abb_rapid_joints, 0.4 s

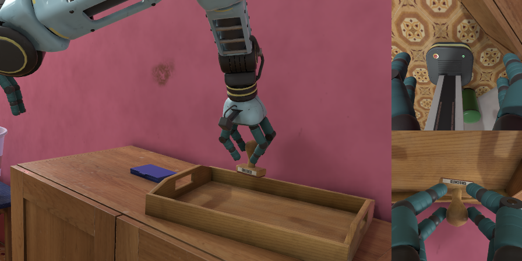R joints 35 125 -63 105 104 -42 -67, 329 -635 130, 31 -22 -92, 57 82 0, 23, tips 19 -19 131, 19 19 131, -19 21 132, -19 -21 131. L joints 88 5 -78 89 -92 102 -6, 406 -63 186, 0 0 -100, 0 -100 0, 112, tips 19 66 131, 19 -66 131, -19 -66 131, -19 66 131. Torso joints 578. Camera -583 -466 346, 98 -6 -19, -5 -100 6
T_ROB_R: MoveAbsJ [35.1,124.7,-63.4,105.4,103.8,-41.5,-67.2], vmax, fine, tool0;
T_ROB_R: g_MoveTo 22.7;
T_ROB_R: Set_thumb [18.6,-19.5,131.0];
T_ROB_R: Set_index [18.6,19.4,131.2];
T_ROB_R: Set_middle [-18.6,21.0,131.6];
T_ROB_R: Set_ring [-18.6,-20.6,131.0];
T_ROB_L: MoveAbsJ [88.5,4.9,-77.9,89.2,-91.7,102.0,-6.0], vmax, fine, tool0;
T_ROB_L: g_MoveTo 111.7;
T_ROB_L: Set_thumb [18.6,66.1,131.0];
T_ROB_L: Set_index [18.6,-66.1,131.0];
T_ROB_L: Set_middle [-18.6,-66.1,131.0];
T_ROB_L: Set_ring [-18.6,66.1,131.0];
Set_torso [578.1];

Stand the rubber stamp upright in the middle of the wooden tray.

T_ROB_R: MoveAbsJ [39.2,126.0,-78.3,104.8,106.0,-32.4,-75.8], vmax, fine, tool0;
T_ROB_R: g_MoveTo 22.8;
T_ROB_R: Set_thumb [18.6,-19.5,131.3];
T_ROB_R: Set_index [18.6,19.5,131.6];
T_ROB_R: Set_middle [-18.6,9.4,127.6];
T_ROB_R: Set_ring [-18.6,-10.1,128.0];
T_ROB_L: MoveAbsJ [88.5,5.0,-77.9,89.2,-91.7,101.9,-6.1], vmax, fine, tool0;
